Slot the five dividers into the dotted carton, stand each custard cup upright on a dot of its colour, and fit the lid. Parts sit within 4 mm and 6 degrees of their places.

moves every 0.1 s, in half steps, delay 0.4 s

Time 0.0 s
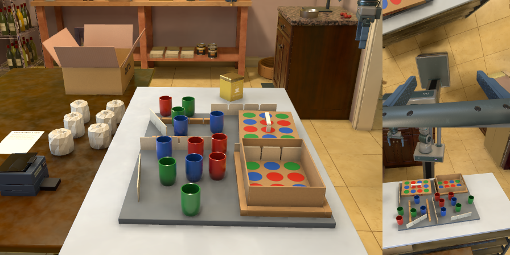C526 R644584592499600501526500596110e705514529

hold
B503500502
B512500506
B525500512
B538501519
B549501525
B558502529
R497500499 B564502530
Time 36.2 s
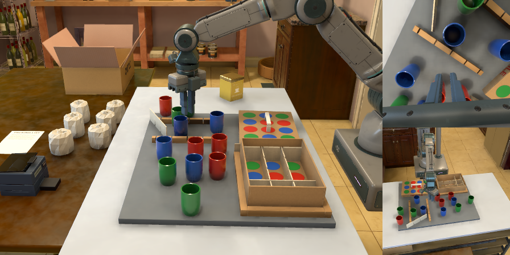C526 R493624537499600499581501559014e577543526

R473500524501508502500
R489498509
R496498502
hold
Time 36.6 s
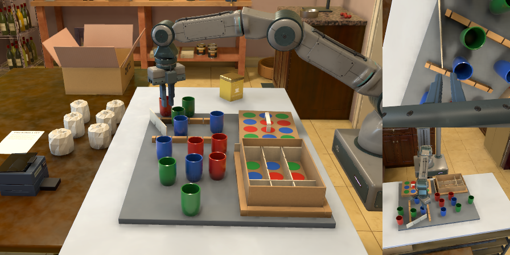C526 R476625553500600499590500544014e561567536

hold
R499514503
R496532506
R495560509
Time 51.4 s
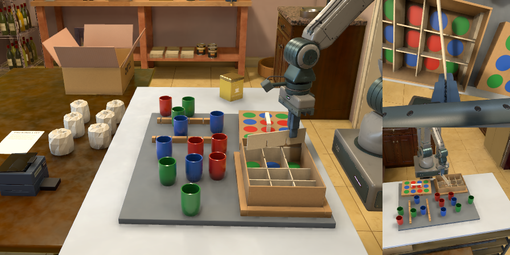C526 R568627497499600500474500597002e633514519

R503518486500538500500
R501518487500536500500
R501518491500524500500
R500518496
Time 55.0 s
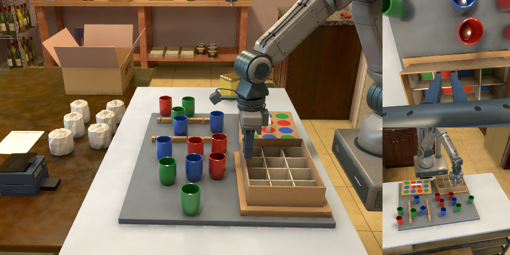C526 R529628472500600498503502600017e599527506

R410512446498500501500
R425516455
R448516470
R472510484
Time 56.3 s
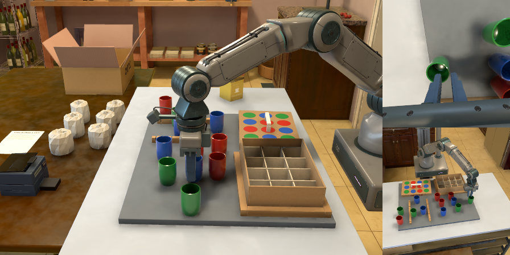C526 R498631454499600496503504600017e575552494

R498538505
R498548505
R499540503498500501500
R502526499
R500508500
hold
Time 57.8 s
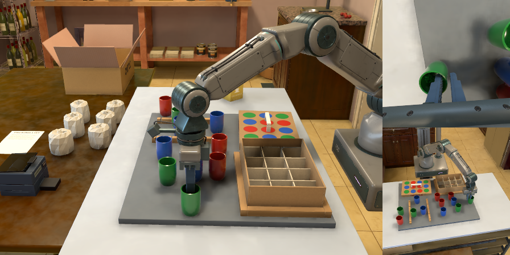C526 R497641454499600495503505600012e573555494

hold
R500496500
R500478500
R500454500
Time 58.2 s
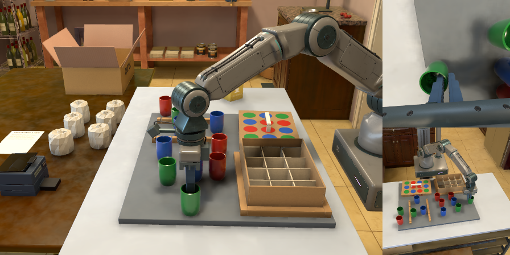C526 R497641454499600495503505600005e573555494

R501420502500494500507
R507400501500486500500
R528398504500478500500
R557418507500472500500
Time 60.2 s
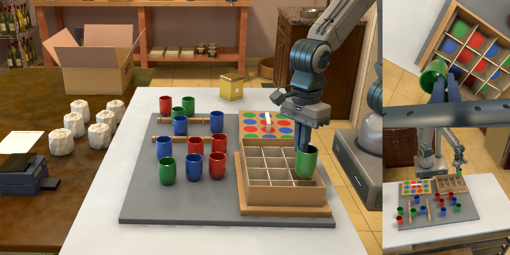C526 R566619461501600496443504582005e623516512

R500516500
R500536500
R500556500
R500566500
R500566500
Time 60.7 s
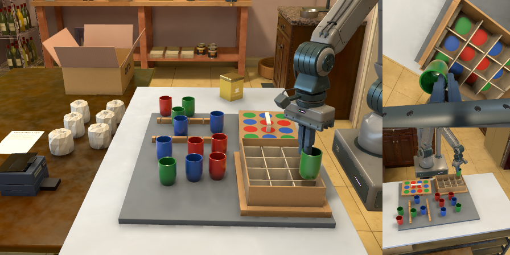C526 R567620461502600496442504581005e624516512

R500558500
R498540501
R501526502
R501512502
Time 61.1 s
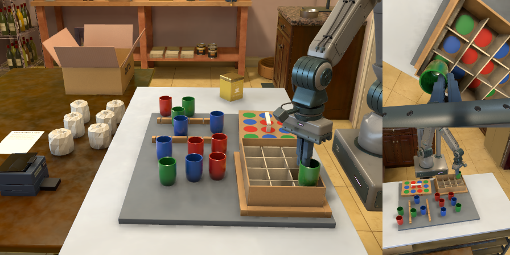C526 R567632461502600496442504581005e617519508

hold
hold
R500500500500500500512
hold
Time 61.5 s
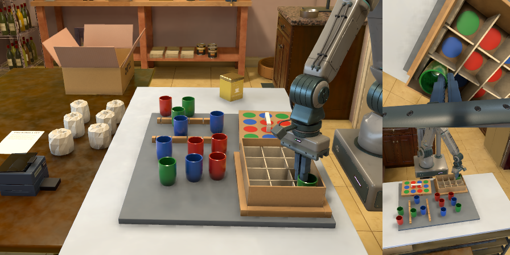C526 R567639461502600496442504581005e613520507

hold
hold
R500496500
R500480500
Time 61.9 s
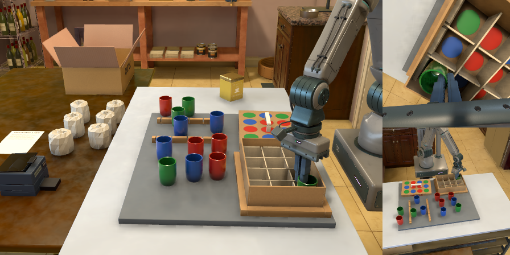C526 R567640461502600496442504581016e613520507

R496462502
R480444508
R458440518
R428458530
R405484537
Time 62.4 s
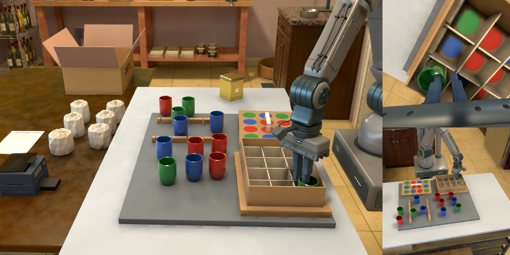C526 R567637461502600496442504581017e615519508

R394500542
R394502542
R397500543
R396500541
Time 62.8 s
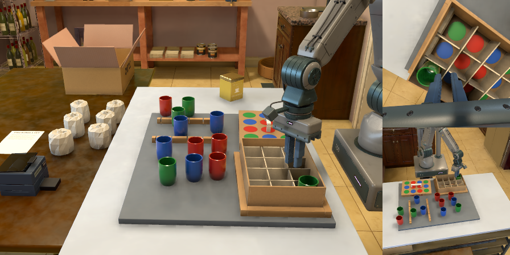C526 R559628465502600496442504581017e616519510

R393502540
R394502542
R397500543
R396500541
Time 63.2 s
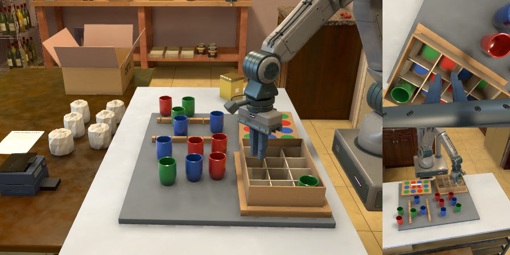C526 R538628474502600496442504581017e603524511

R401508537
R409516536
R434518528
R458514518
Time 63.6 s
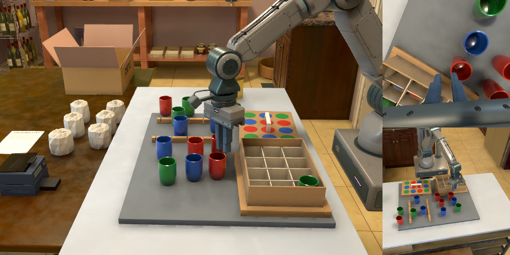C526 R514628484502600496442504581017e587535514

R482508508
hold
hold
hold
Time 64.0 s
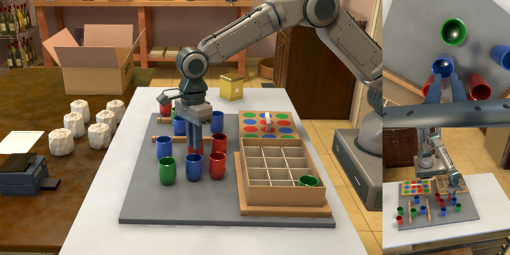C526 R498631490502600496442504581017e576544515

hold
hold
R501500497
hold
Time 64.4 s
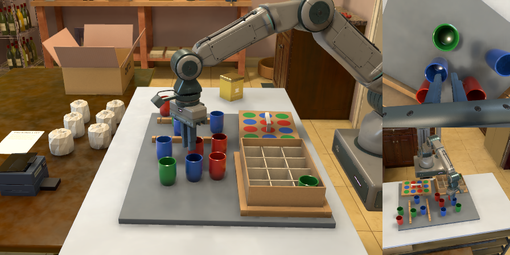C526 R496631491502600496442504581017e576545515

hold
hold
R500520500
R500540500
R500548500
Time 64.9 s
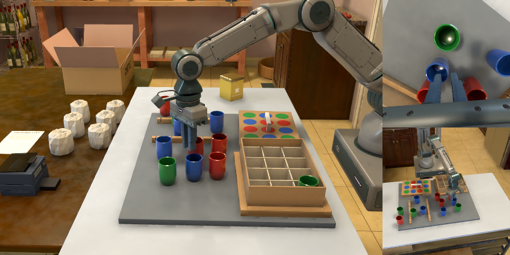C526 R496631490502600496442504581017e576545515

R500540500
R501524502
hold
hold
hold
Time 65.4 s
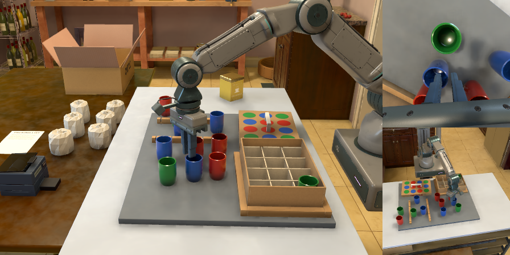C526 R496639490502600496442504581017e574547514

R500500500500500500497
hold
R500500500500500500497
hold
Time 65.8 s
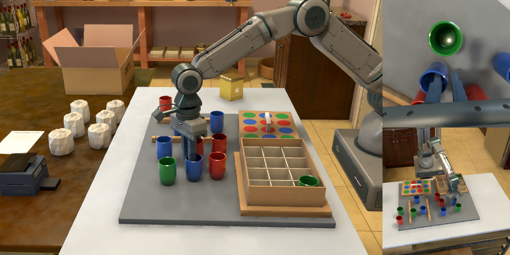C526 R496641491502600496442504581017e573548515

R502498499500500500497
hold
R500500500500500500497
hold
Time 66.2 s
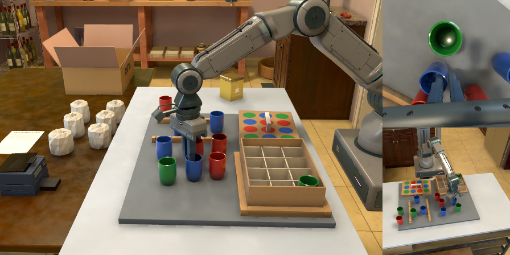C526 R496641491502600496442504581011e573548514

R500496500
R500482500
R500460500
R500428500500500500507
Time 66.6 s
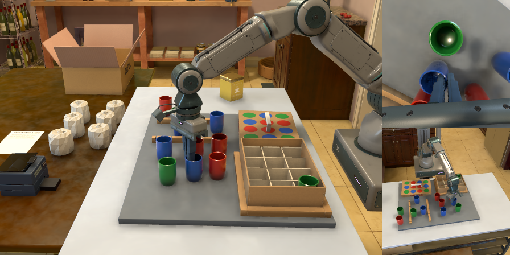C526 R496641490502600496442504581005e573548514

R504406498
R516400491
R536412483
R565444469
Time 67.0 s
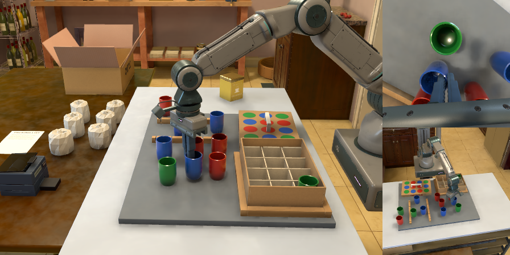C526 R496635490502600496442504581004e575545515

R589476459
R601496451
R600500450
R600500450
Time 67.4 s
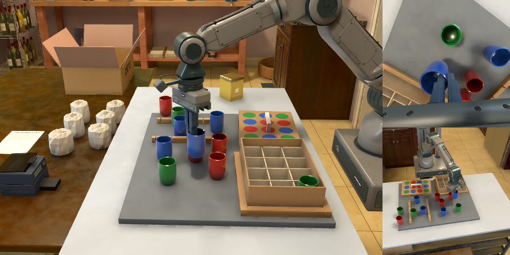C526 R501617488501600496442504581005e584537514

R601500451
R601500451
R599502452
R594508454
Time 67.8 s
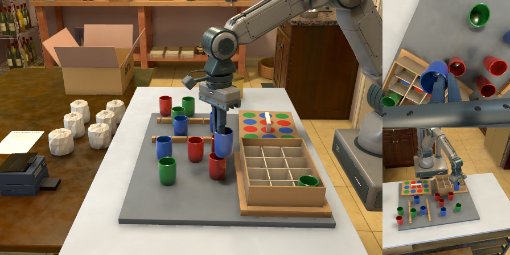C526 R521616478501600496442504581005e598527512

R584516458
R561520470
R538520482
R517512493
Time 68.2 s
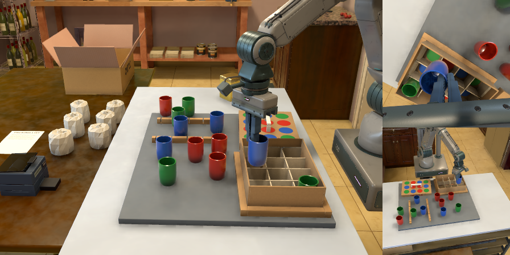C526 R541616468501600496442504581005e610521511

hold
hold
hold
hold
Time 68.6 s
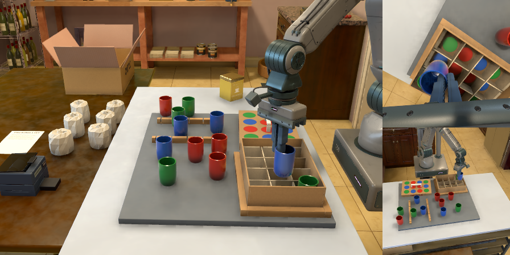C526 R552620462502600496442504581005e614519510

hold
R500516500
R500536500
R498558501
R498568501
R500566500
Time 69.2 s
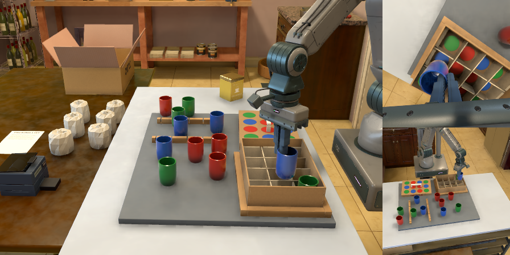C526 R553620462502600496442504581005e614519510

R502556499
R502540499
R500526500
R501514502
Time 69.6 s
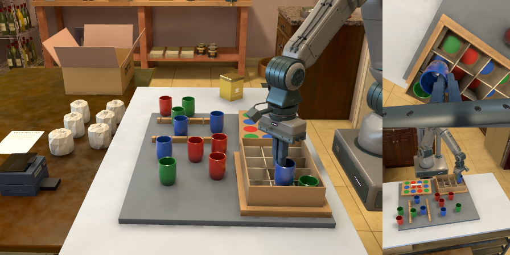C526 R552632462502600496442504581005e607523507

hold
hold
hold
R500500500500500500512
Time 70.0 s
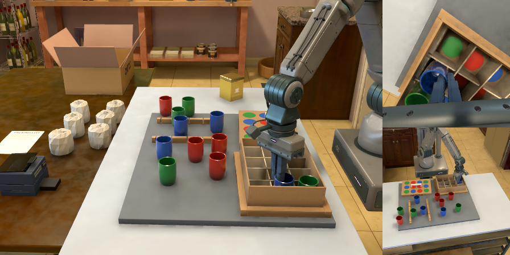C526 R552639462502600496442504581005e604524506

hold
hold
hold
R500490500
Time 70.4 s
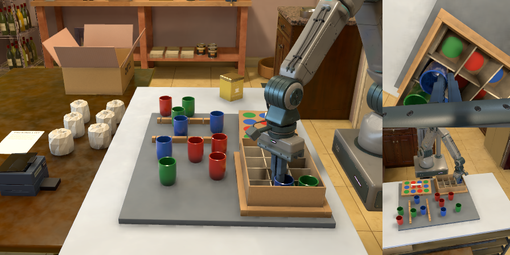C526 R552640462502600496442504581016e604524506

R500472500
R489452505500502500500
R470438510500504500500
R440448518500508500500
R414472527500514500500
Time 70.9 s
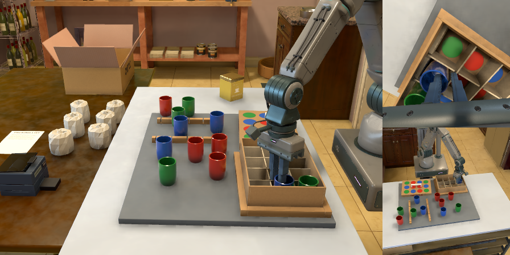C526 R552638462502600496442504581017e606524506

R399494533500516500500
R392500536500516500500
R394500536500516500500
R392502536500518500500
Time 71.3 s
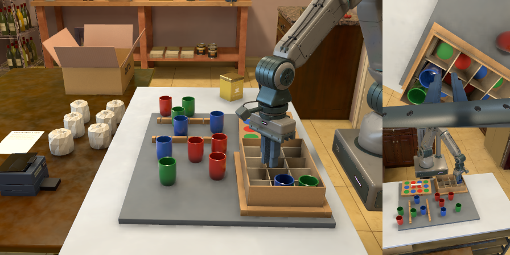C526 R542628465501600496446504584017e605524508

R393502534500518500500
R394500536501516502500
R394500536501516502500
R394500536501516502500
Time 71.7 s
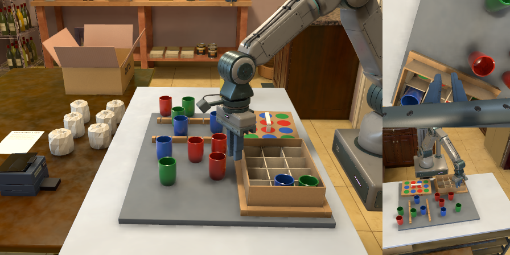C526 R523628472501600496455504589017e595529509

R395506535500516500500
R400512531500516500500
R418516526501514502500
R445516519499510503500
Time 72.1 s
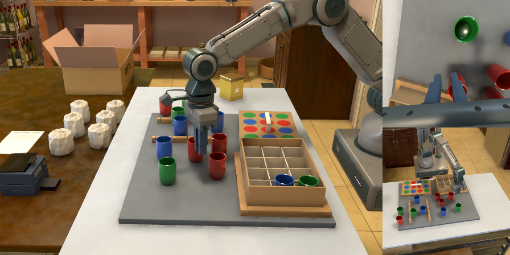C526 R499628481501600496468504595017e578543509

R472510510
R489504505
hold
hold
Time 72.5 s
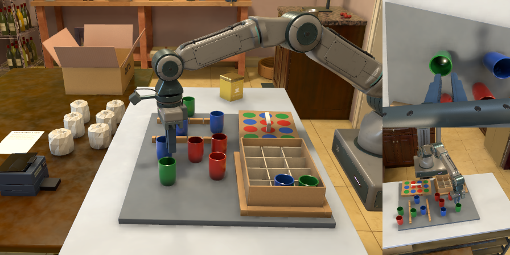C526 R482631486501600496477504597017e566558509

hold
R498520501
R498540501
R498548501
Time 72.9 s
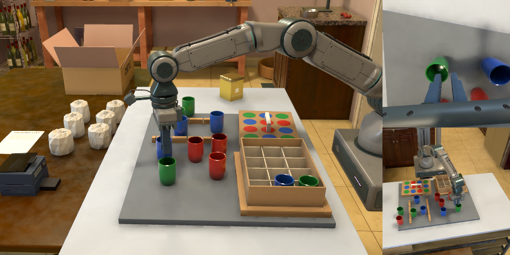C526 R481631487500600495477505597017e565560509

R500540500
R500524500
hold
hold
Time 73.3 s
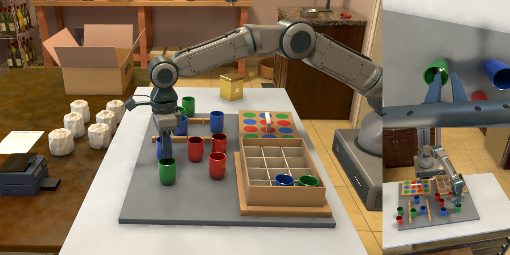C526 R480637487500600495477504597017e564562509

hold
R500498500500500500497
hold
R500500500500500500497
hold
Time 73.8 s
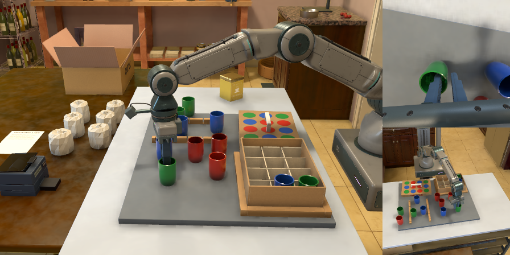C526 R480641487500600495477504597017e564563509

R500500500500500500497
hold
R500500500500500500497
hold
